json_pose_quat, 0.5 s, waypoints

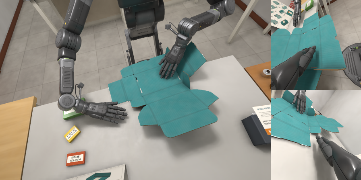R 522 -316 783, 7 23 -97, 29 93 24, 29, tips 55 104 74, 27 144 97, 4 154 102, -17 145 97, -40 122 87. L 311 90 810, -11 19 -98, -56 80 22, 32, tips 55 -104 74, 27 -144 97, 4 -157 98, -18 -146 97, -40 -123 86. Base. Camera 797 -138 1467, -49 -2 -87, 18 98 -12
{"right": {"position": [0.522, -0.316, 0.783], "rotation": [0.018, 0.150, 0.981, 0.119], "gripper": 0.029, "thumb": [0.055, 0.104, 0.074], "index": [0.027, 0.144, 0.097], "middle": [0.004, 0.154, 0.102], "ring": [-0.017, 0.145, 0.097], "little": [-0.040, 0.122, 0.087]}, "left": {"position": [0.311, 0.090, 0.810], "rotation": [0.026, 0.301, -0.947, -0.107], "gripper": 0.032, "thumb": [0.055, -0.104, 0.074], "index": [0.027, -0.144, 0.097], "middle": [0.004, -0.157, 0.098], "ring": [-0.018, -0.146, 0.097], "little": [-0.040, -0.123, 0.086]}, "base": [0.000, 0.000, 0.000]}

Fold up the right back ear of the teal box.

{"right": {"position": [0.523, -0.267, 0.770], "rotation": [0.021, 0.150, 0.979, 0.134], "thumb": [0.056, 0.104, 0.074], "index": [0.027, 0.143, 0.096], "ring": [-0.017, 0.144, 0.097], "little": [-0.040, 0.124, 0.084]}, "left": {"position": [0.307, 0.096, 0.799], "rotation": [0.046, 0.301, -0.941, -0.148], "gripper": 0.015, "index": [0.027, -0.144, 0.096], "middle": [0.004, -0.132, 0.120], "ring": [-0.018, -0.147, 0.096]}}
